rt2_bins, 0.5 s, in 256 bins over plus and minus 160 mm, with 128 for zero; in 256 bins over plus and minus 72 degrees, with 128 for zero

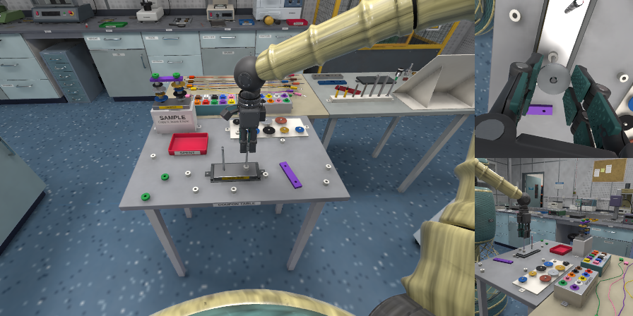R 653 -211 144, 1 0 -100, 97 -23 1, 37. Camera 130 -24 595, 70 -20 -68, -28 -96 0

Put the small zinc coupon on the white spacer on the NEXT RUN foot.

0 128 128 100 128 128 128 192
